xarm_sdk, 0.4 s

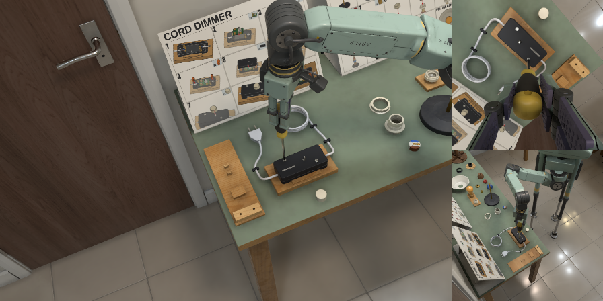R 668 -204 240, 7 -1 -100, 6 100 -1, 31. Base. Camera 437 365 966, 35 -48 -80, -91 -40 -15
arm.set_servo_cartesian([667.7, -204.2, 239.5, -179.5, 4.1, 176.4])
arm.set_gripper_position(218)
base.move(0.0, 0.0, 0.0)

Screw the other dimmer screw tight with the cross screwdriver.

arm.set_servo_cartesian([669.3, -201.8, 237.1, -179.6, 4.1, 134.9])
arm.set_gripper_position(0)
